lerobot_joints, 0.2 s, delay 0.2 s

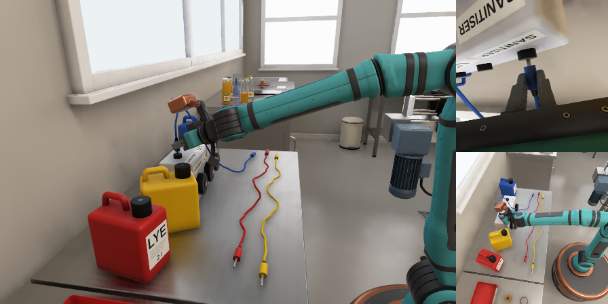R joints -19 1 109 -71 20 79, 818 179 195, 91 -4 -42, 3 100 -1, 16. Camera 180 866 497, 52 -79 -34, -84 -54 -2
{"j1.pos": -18.6, "j2.pos": 0.7, "j3.pos": 109.1, "j4.pos": -71.4, "j5.pos": 19.9, "j6.pos": 78.6, "grip.pos": 14}

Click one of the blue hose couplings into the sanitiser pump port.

{"j1.pos": -18.6, "j2.pos": 1.6, "j3.pos": 109.1, "j4.pos": -68.7, "j5.pos": 20.3, "j6.pos": 76.6, "grip.pos": 0}
